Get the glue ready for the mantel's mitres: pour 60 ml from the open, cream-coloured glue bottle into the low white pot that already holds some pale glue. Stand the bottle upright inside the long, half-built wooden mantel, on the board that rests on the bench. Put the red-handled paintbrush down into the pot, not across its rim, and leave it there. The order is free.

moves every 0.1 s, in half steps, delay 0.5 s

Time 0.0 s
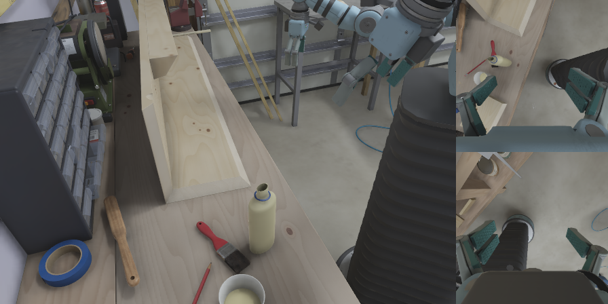C538 R554629546500600500544500590120e605591521 L551572377477593529581502559120e592562329

hold
L500500502502502500500
L496502509507510494500e494504501
L488508519516524489500e493504504
L479512529529536484500e483512508
R500500500 L468514535546546484500e472528512
L454516536559548490500e470536514
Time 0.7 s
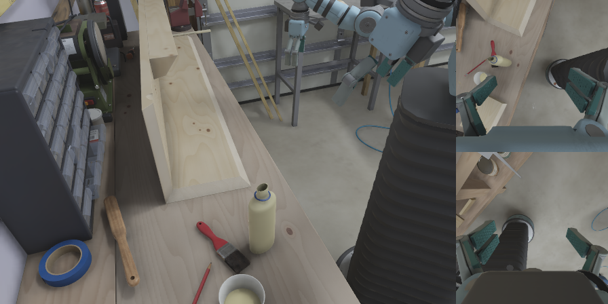C538 R554629546500600500544500590120e605591521 L551572377477593529581502559120e592562329

L436520527573540497500e468542515
L419526513581526506500e477552515
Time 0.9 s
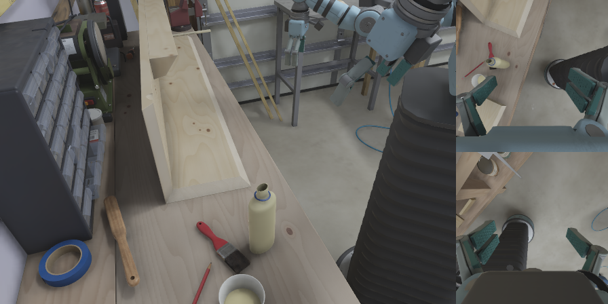C538 R554629546500600500544500590120e605591521 L550572378479592532583499556120e591563329

L402540490581506518500e480558514
L392556463573484528500e490558512
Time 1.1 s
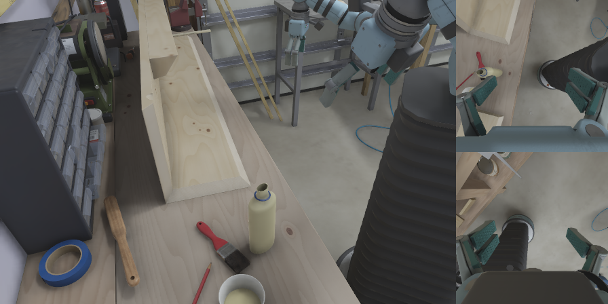C538 R554629546500600500544500590120e605591521 L548574381493588547590486541120e589564330

L398574439560466533500
L408588419544454534500
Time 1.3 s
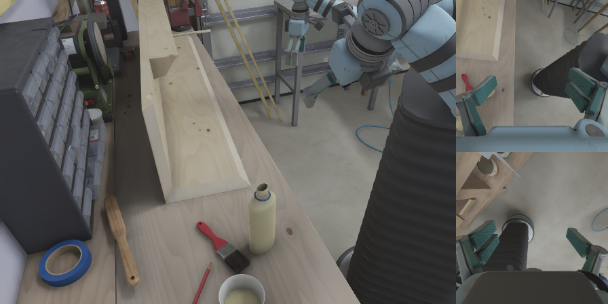C538 R554629546500600500544500590120e605591521 L545575384503579561594477524120e586568331

L429590413523450530500
L450582416509454523500
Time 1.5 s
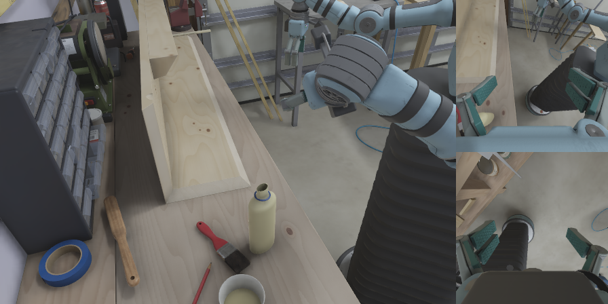C538 R554629546500600500544500590120e605591521 L534579385512552585596473503120e583573333

L469562437501466514500
L482538461500478508500
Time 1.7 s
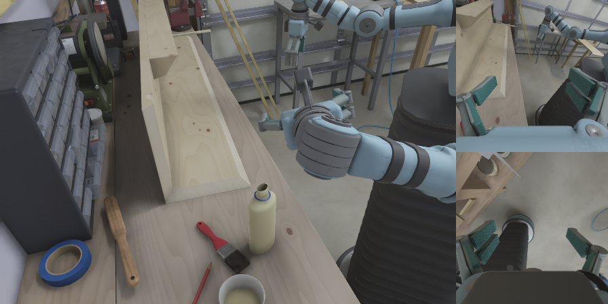C538 R554629546500600500544500590120e605591521 L524586381501529596598482504120e581580335

L491516486
hold
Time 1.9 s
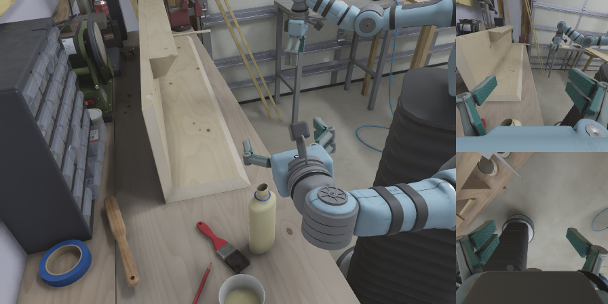C538 R554629546500600500544500590120e605591521 L515595372483513598598491518120e582586336

hold
hold
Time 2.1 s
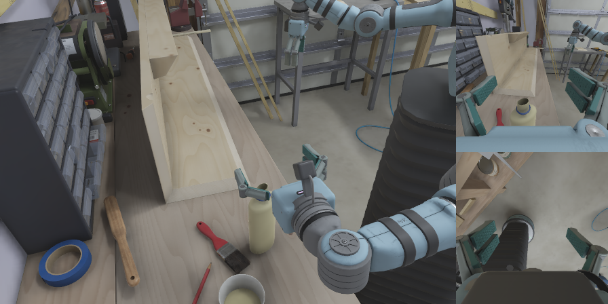C538 R554629546500600500544500590120e605591521 L511603364468509594595497532120e583589335

L500506500498498500500
L498518502500494500493
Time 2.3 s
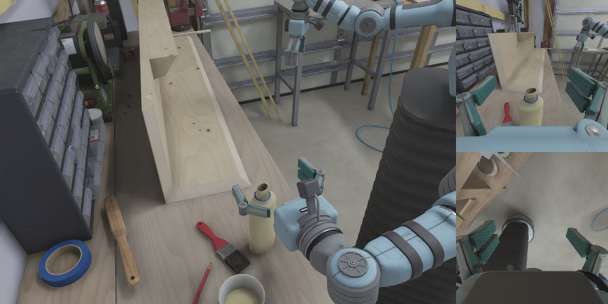C538 R554629546500600500544500590120e605591521 L510606361462508592593500538120e584592336

L495534505500490500500
L491548508500486500488
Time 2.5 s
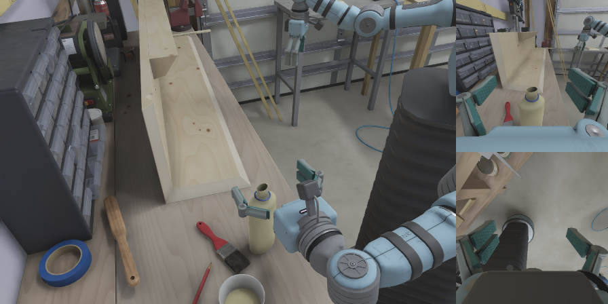C538 R554629546500600500544500590120e605591521 L509606361462508592592500538120e583592336

L492560510500482500500
L492572512500476500491
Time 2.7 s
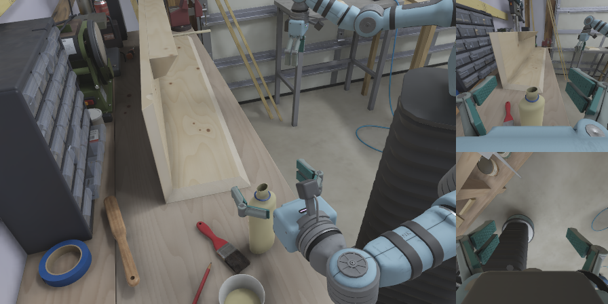C538 R554629546500600500544500590120e605591521 L509606361462508592592500538120e583592336

L496576511500474500500
L498570511500476500491
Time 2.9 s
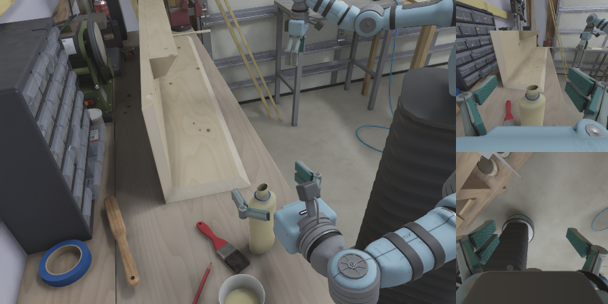C538 R554629546500600500544500590120e605591521 L509609361460509591591500541114e585592335

L496560511498480498500
L495544513498486498496
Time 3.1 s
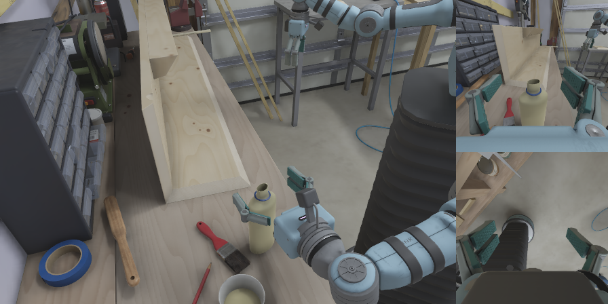C538 R554629546500600500544500590120e605591521 L508613362456508590590500544107e586593335

L494528511498490498500
L496516509
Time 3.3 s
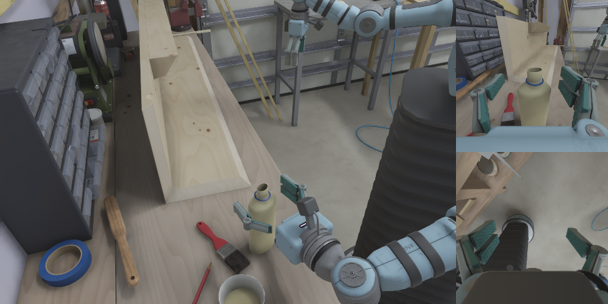C538 R554629546500600500544500590120e605591521 L507622364447508585585500553098e590595333

L497506505
L498500500500500500500
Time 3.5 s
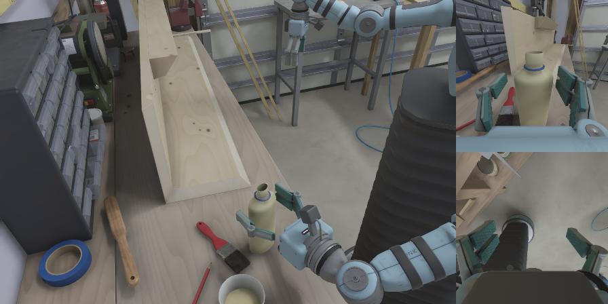C538 R554629546500600500544500590120e605591521 L507629365441508580580500560091e593598333

hold
L500500500500500500475
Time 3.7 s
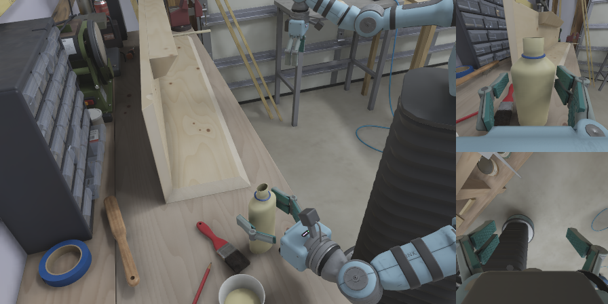C538 R554629546500600500544500590120e605591521 L506632366438508578578500562087e595600333

hold
hold
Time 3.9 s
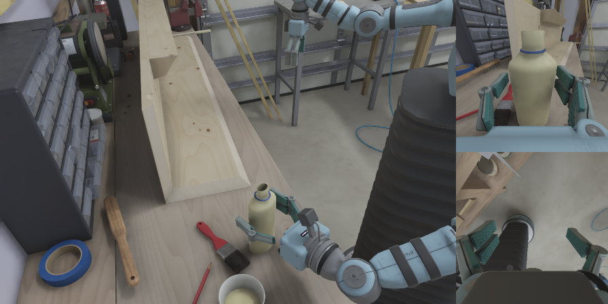C538 R554629546500600500544500590120e605591521 L506634367436509576577500564087e595601333

hold
hold
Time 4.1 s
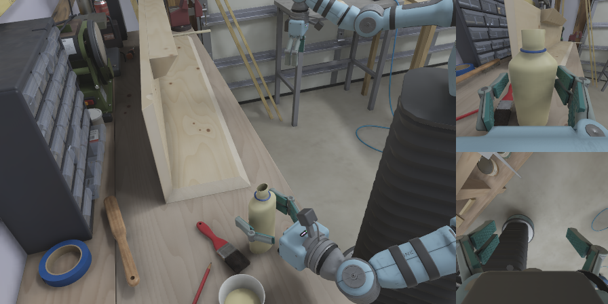C538 R554629546500600500544500590120e605591521 L506634367436509576577500564087e595602334

hold
hold
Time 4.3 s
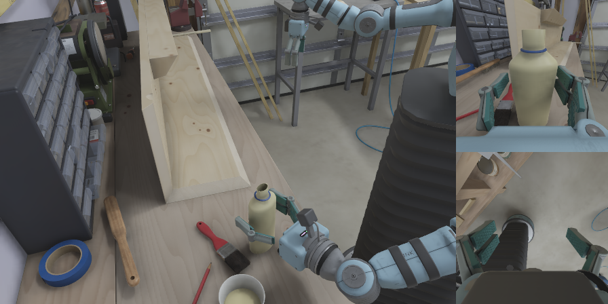C538 R554629546500600500544500590120e605591521 L506634367436509576577500564082e595602334

hold
L502490500502500500500
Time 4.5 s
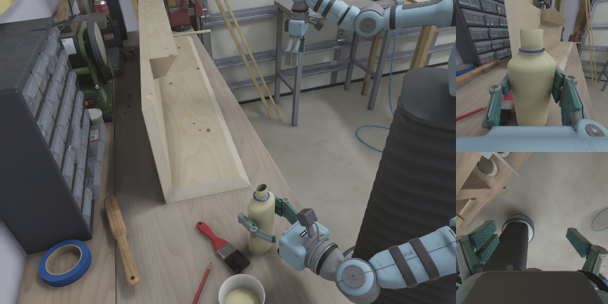C538 R554629546500600500544500590120e605591521 L506634367436509576577500564065e595602334

L502482498504500497500
L499474494507500493500
L500470490512498489500
L499468484519496484500
L500472480522496479500
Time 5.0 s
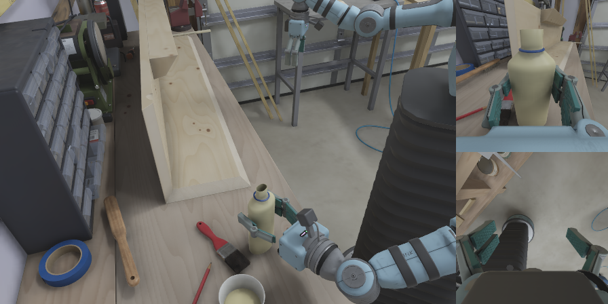C538 R554629546500600500544500590120e605591521 L506634367436509576577500564065e595602334

L499480478526496476500
L499490478526494476500
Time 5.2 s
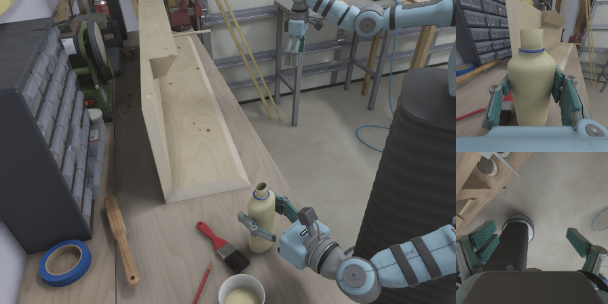C538 R554629546500600500544500590120e605591521 L505632366436509576576498564065e595600333

L498498478526494476500
L500504480525494474500
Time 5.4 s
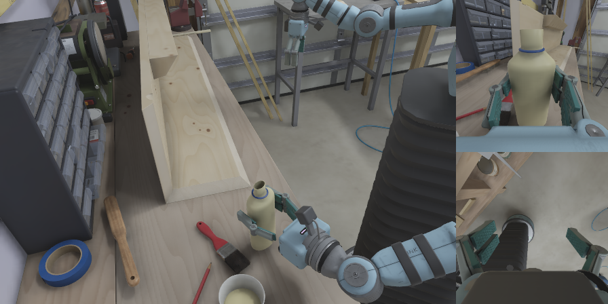C538 R554629546500600500544500590120e605591521 L505629365436508576576491565065e595597332

L500508480525492474500
L502510479523492475500
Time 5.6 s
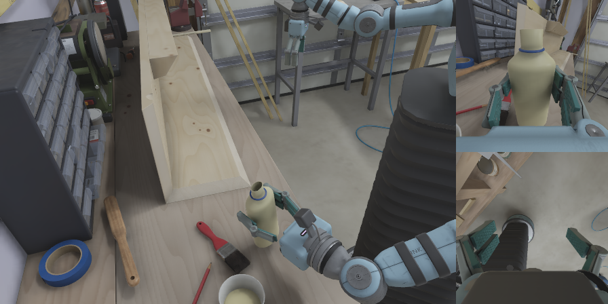C538 R554629546500600500544500590120e605591521 L505627363435507576574482565065e594594331

L502510479523492475500
L502510479523492475500
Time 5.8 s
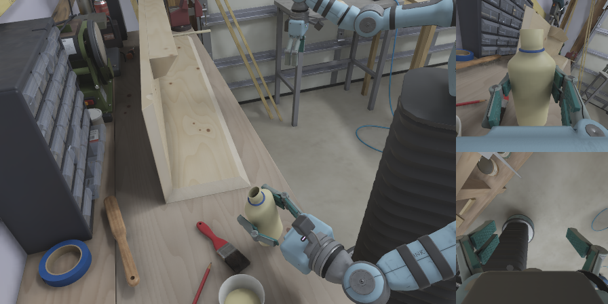C538 R554629546500600500544500590120e605591521 L505626360434506575570467563065e594594331

L502510479525492474500
L502508479523492475500
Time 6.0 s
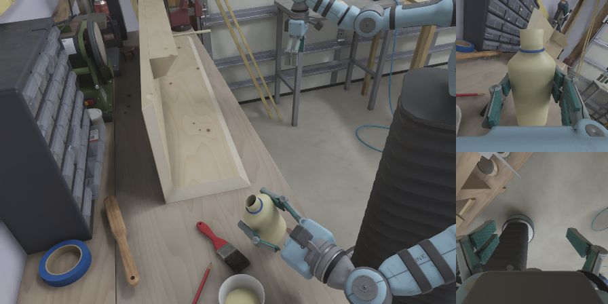C538 R554629546500600500544500590120e605591521 L505627358434505575565455561065e594595331

L502506481525492474500
L502504479523492475500
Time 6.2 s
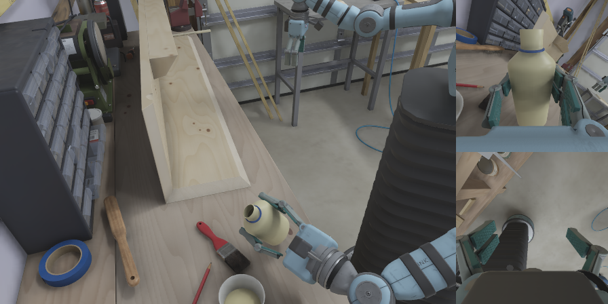C538 R554629546500600500544500590120e605591521 L505628356432505573559444558065e594597332

L502506479525492474500
L502506479525492474500
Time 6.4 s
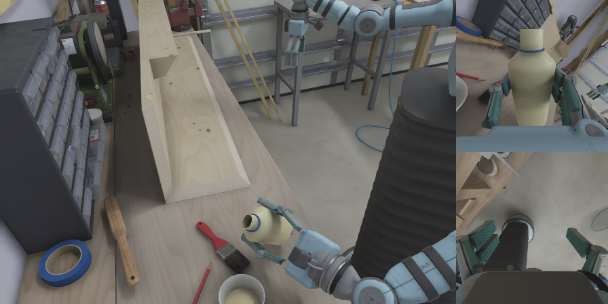C538 R554629546500600500544500590120e605591521 L505629354431505572553436555065e595597332

L502508479525492474500
L501508477523492475500
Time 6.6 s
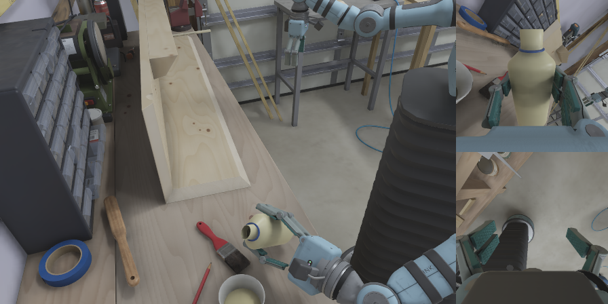C538 R554629546500600500544500590120e605591521 L505630351429505570543425549065e595598332

L500510480522492477500
L501510484518494480500
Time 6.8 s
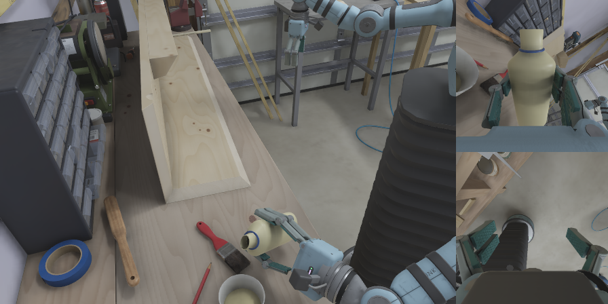C538 R554629546500600500544500590120e605591521 L506631349428506569535417544065e595598332

L500508490513494485500
L500502492509496492500
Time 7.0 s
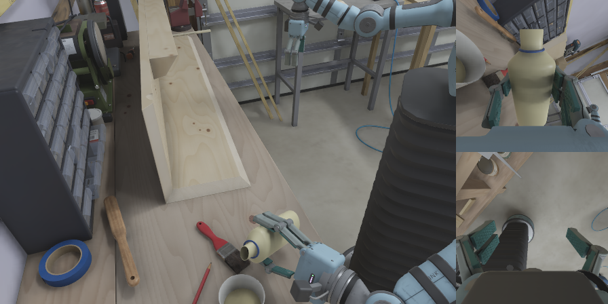C538 R554629546500600500544500590120e605591521 L506632347426506567526410536065e595599332

hold
L502498500502500498500
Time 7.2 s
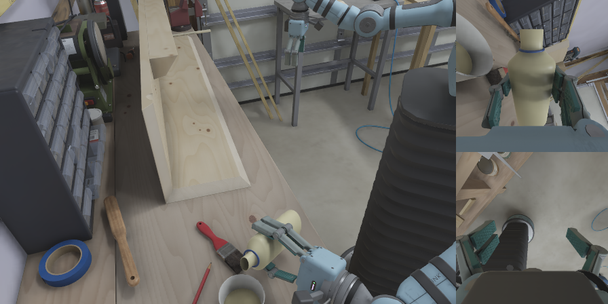C538 R554629546500600500544500590120e605591521 L506633345425507566516406529065e595599332

hold
hold
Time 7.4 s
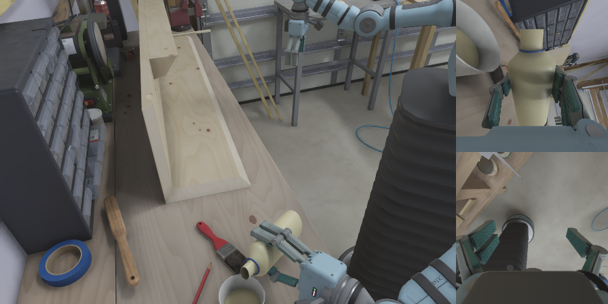C538 R554629546500600500544500590120e605591521 L506634343424508565510403523065e595600333

hold
hold
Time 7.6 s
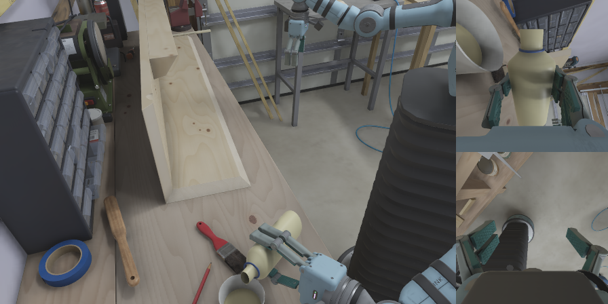C538 R554629546500600500544500590120e605591521 L506634342424508564507402521065e595601333

hold
hold
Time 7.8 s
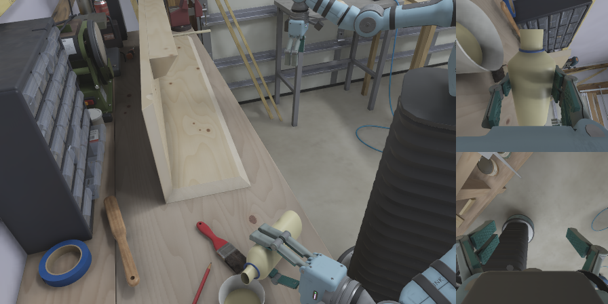C538 R554629546500600500544500590120e605591521 L506634342424509564506402521065e595601333

L502496502
hold
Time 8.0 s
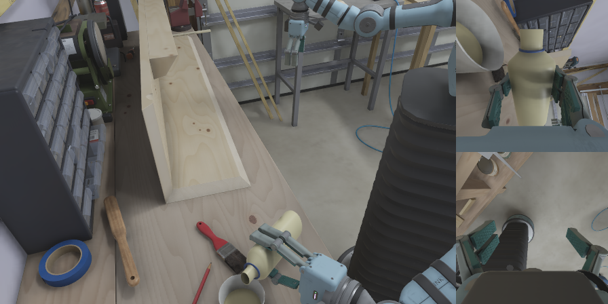C538 R554629546500600500544500590120e605591521 L506634342424509564506402521065e595600333

hold
hold
